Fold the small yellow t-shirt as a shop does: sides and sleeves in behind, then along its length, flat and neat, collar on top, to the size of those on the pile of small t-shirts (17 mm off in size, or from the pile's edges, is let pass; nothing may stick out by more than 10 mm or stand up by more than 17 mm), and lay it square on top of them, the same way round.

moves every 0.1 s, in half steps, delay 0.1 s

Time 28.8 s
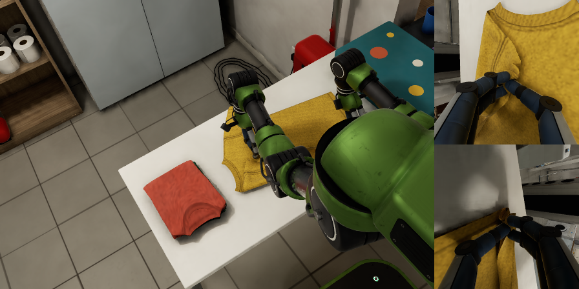C554 R580778444527567431521426436000t500496645i512509646m488507646e614731398 L499777434524575438458565563000t500506644i512496645m488496645e517714376

L515468463517500507500
L518462454522500509500
L520458451524500509500
L519458449524500509500
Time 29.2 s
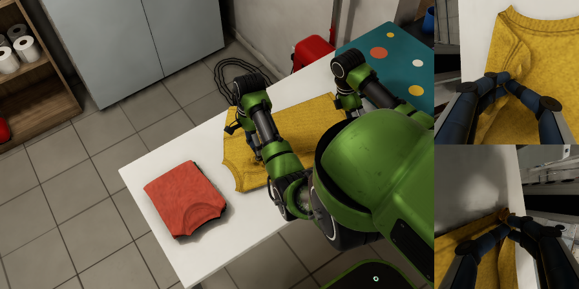C554 R580778444527567431521426436000t500496645i512509646m488507646e614731398 L501772429520582447455556570000t500506644i512496645m488496645e521722365

L519458449522500509500
L519458449522500509500
L520458451522500509500
L520458451524500509500
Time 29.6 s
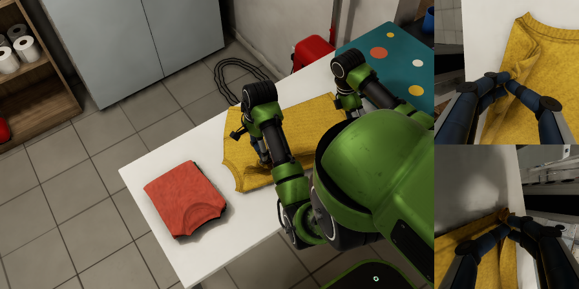C554 R580778444527567431521426436000t500496645i512509646m488507646e614731398 L504766421515590460453542577000t500506644i512496645m488496645e526729351

L519458449524500509500
L520460451522500509500
L518462454522500508500
L515470463517500507500
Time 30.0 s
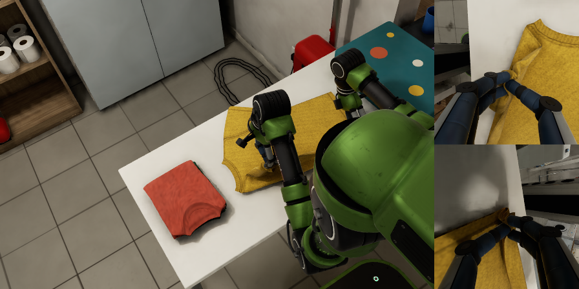C554 R580778444527567431521426436000t500496645i512509646m488507646e614731398 L507759413510596473451528582000t500506644i512496645m488496645e530733337

L509478472512500504500
L504490486
L500502500497500499500
L496512512491500497500
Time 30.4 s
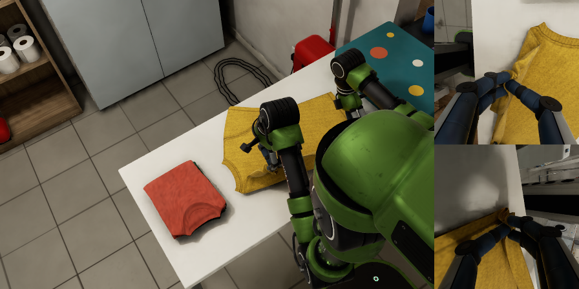C554 R580778444527567431521426436000t500496645i512509646m488507646e614731398 L509755409508598480450521584000t500506644i512496645m488496645e532735330

L492520520486500496500
L490524527485500494500
L489528529483500493500
R501498497 L487530532482500491500
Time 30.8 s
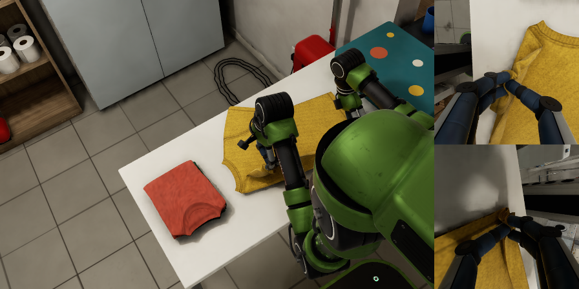C554 R580778444527567431521426436000t500496645i512509646m488507646e614731398 L507759413510596472451529582000t500506644i512496645m488496645e530734335

L487530532480500492500
L487532532480500492500
L487532532480500492500
L487532532481500494500
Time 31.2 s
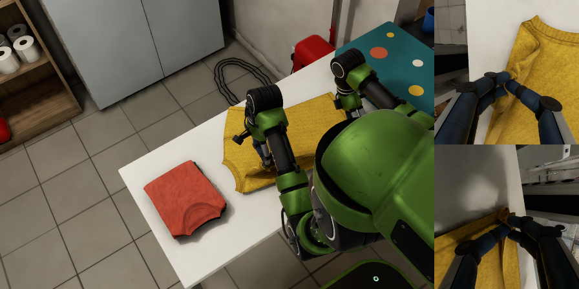C554 R580778444527567431521426436000t500496645i512509646m488507646e614731398 L505765418515591461453541578000t500506644i512497645m488496645e527731345

L487530532483500493500
L487530532483500493500
L487530532482500491500
L487532532480500492500
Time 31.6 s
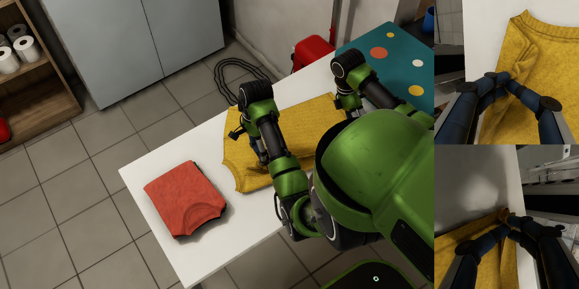C554 R580778444527567431521426436000t500496645i512509646m488507646e614731398 L503770424519585451455552572000t500506644i512497645m488496645e524727355

L487532532481500494500
L489530529484500495500
L490526527485500494500
L494518519490500495500
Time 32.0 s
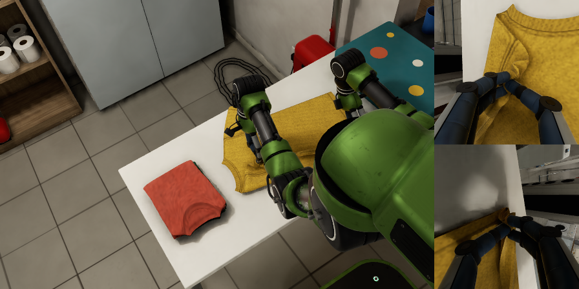C554 R580778444527567431521426436000t500496645i512509646m488507646e614731398 L501776429523578441457562565000t500506644i512497645m488496645e521721366

L496512512492500496500
L497506505
hold
hold
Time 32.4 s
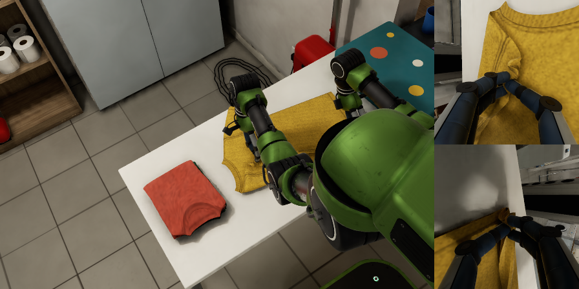C554 R580778444527567431521426436000t500496645i512509646m488507646e614731398 L500778431524574437459566562000t500506644i512497645m488496645e519716372

hold
R500496500t500527482 L500498500t500474484i500520489m500521489
Rt500517489i500486493m500486493 L500496500t500484490i500511493m500512493
R500494500t500496498i500502498m500503498 L501494502t500503498i500494499m500494499
R500494500t500481500i500514500m500515500 L500494500t500517501i500483501m500483501
R499492503t500478501i500516501m500518501 L499492503t500520503i500479502m500480502
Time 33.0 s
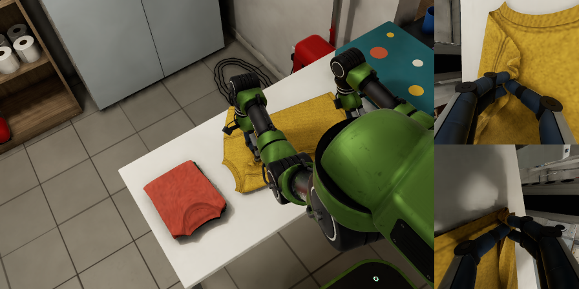C554 R580778444527567431521426436000t500495644i512509646m488508646e614731398 L500778432524574437459566562000t500507643i512496645m488495645e518716373

R499492503t500482502 L499492503m500484502
R497494505t500493501i500506501m500506501 L497492503t500506501i500492501m500493501
R497494505i500502500 L497494505i500498500m500498500
R496494508 L496494508
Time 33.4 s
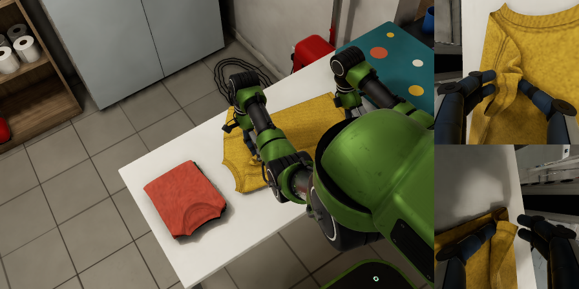C554 R579777445527567431521426436032t500475645i512524647m488524647e614731399 L500777433524574438459566563032t500525646i512476647m488476647e518715374

R496494508 L496494508
R497494509 L497494509
R497496509 L497496509
R497498509 L497498509
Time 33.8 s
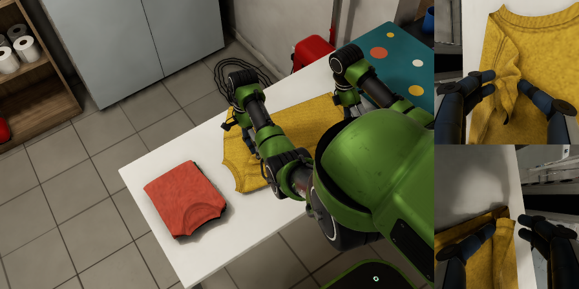C554 R579776447527567431521426436033t500474646i512524646m488524647e613730401 L499776434524574437459566562032t500525646i512476647m488476647e517714375

R496500508 L496498508
R496498508 L496498508
R496498506 L496498506
hold
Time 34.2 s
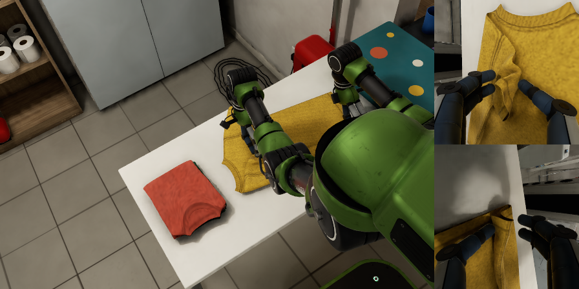C554 R578776448527567431521426436033t500474646i512524646m488524647e612729402 L498776436524574437459566562032t500525646i512476647m488476647e517712377

hold
hold
R502498499
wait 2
R501500497509500503500 L503500497508500504500
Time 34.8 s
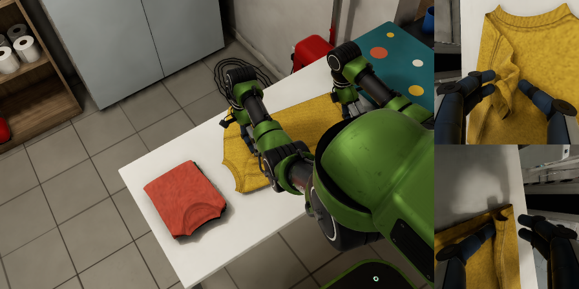C554 R578776449527567431521426436033t500474646i512524646m488524647e612729403 L498776437524574437459566562032t500525646i512476647m488476647e517711378

R501502497522500509500 L504502492520500508500
R503504495532500513500 L505504490529500511500
R504504494537500515500i500499500 L504502488534500512500
R504504494539500516500 L504502488534500514500
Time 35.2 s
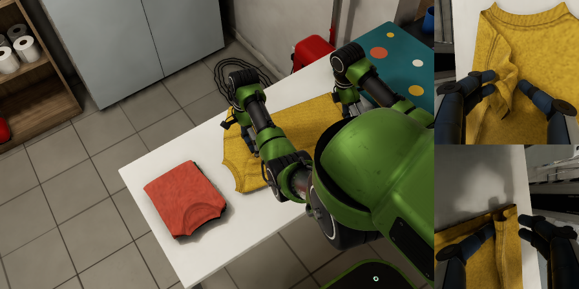C554 R578776449524574438523433429033t500474646i512524646m488524647e614731398 L498777436521580444456559568032t500525646i512476647m488476647e519717372

R504504494539500516500 L503504491534500514500
R503502497539500516500 L504504492534500514500
R503502497539500515500 L502502493534500514500
R503502495539500515500 L502502493534500514500
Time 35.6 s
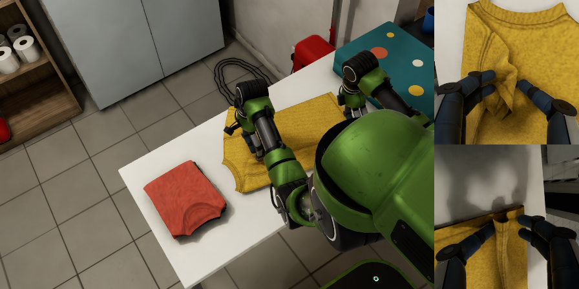C554 R578777449517589457529454416032t500475646i512524646m488524647e621734387 L499777435514591462452540578032t500525646i512476647m488476647e523725359

R503502495539500515500 L501500496532500513500
R501500497536500513500 L501502497531500511500
R502500499534500514500 L500502500529500511500
R501500502534500514500 L499502503529500511500
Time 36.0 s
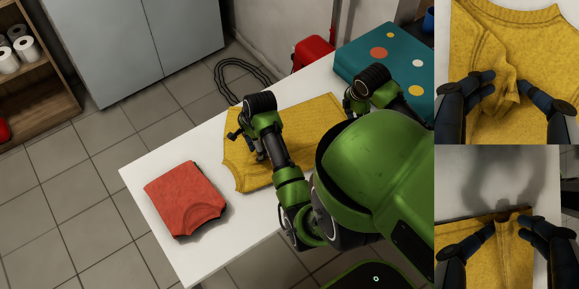C554 R578778449509597478532476408032t500475646i512524646m488524647e628736376 L499778435507598481450520584032t500525646i512476647m488476647e526730348

R501500502534500514500 L499500504529500511500
R499500504529500511500 L498500507524500509500
R498500507 L497500509515500506500
R497498509 L494500513
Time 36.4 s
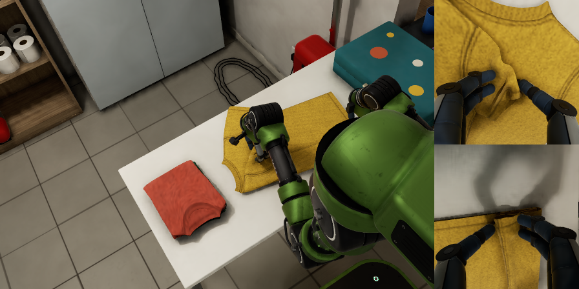C554 R578778450501600497533497406032t500475646i512524646m488524647e635735367 L498778437501600497449503586032t500525646i512476647m488476647e529733340

R494500513 L493500517
R493500517 L491500522
R493500517 L491500524500502500500
R494498519 L490498527
